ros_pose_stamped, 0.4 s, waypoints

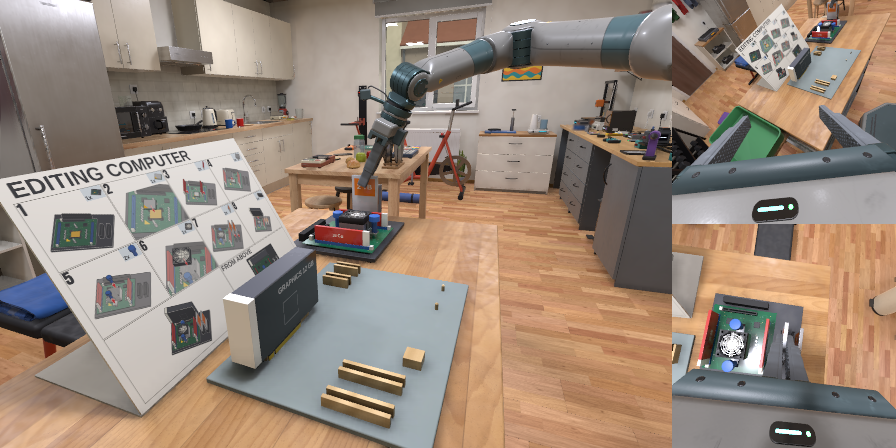R 660 -456 132, 41 -10 -91, -23 -97 0, 6. L 554 481 329, 48 -62 -62, -86 -47 -19, 128. Base. Camera 552 478 337, 19 -93 -32, -98 -19 -3
right_pose: {position: {x: 0.6601, y: -0.4560, z: 0.1316}, orientation: {x: 0.970, y: -0.111, z: 0.216, w: 0.025}}
right_gripper: {position: 0.0059}
left_pose: {position: {x: 0.5541, y: 0.4814, z: 0.3289}, orientation: {x: 0.751, y: -0.494, z: 0.414, w: 0.142}}
left_gripper: {position: 0.1280}
base: {forward: 0.0000, left: 0.0000, turn_left: 0.000}

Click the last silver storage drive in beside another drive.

right_pose: {position: {x: 0.6599, y: -0.4543, z: 0.1318}, orientation: {x: 0.970, y: -0.111, z: 0.216, w: 0.025}}
right_gripper: {position: 0.0000}
left_pose: {position: {x: 0.5540, y: 0.4812, z: 0.3290}, orientation: {x: 0.751, y: -0.494, z: 0.414, w: 0.143}}
